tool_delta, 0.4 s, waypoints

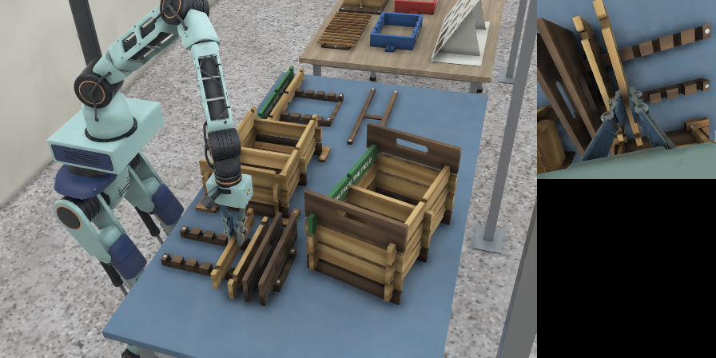R -155 1071 1158, 0 100 -2, -94 0 34, 11. Base. Camera 1944, -4 61 79, 100 7 0

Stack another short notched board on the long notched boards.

R456505348501499484489
